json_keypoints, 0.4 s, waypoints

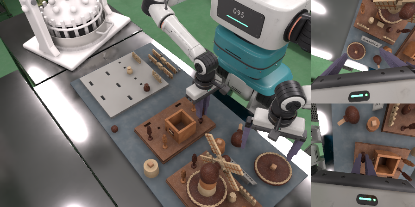R 379 78 98, 0 0 -100, 100 -4 0, 14. L 380 360 181, 0 1 -100, 50 -86 -1, 128. Base. Camera 910 545 997, -36 -53 -77, -78 62 -6
{"right": {"points": [379.2, 77.4, 218.1, 362.0, 78.5, 98.1, 395.9, 77.0, 98.0]}, "left": {"points": [380.0, 359.4, 300.7, 416.9, 296.1, 180.3, 342.6, 424.0, 181.1]}, "base": [0.0, 0.0, 0.000]}

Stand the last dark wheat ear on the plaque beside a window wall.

{"right": {"points": [379.6, 77.5, 202.7, 363.9, 78.5, 82.7, 394.8, 77.2, 82.7]}, "left": {"points": [380.2, 359.6, 300.5, 417.1, 296.3, 180.0, 342.8, 424.3, 180.9]}, "base": [-0.1, 0.0, 0.000]}
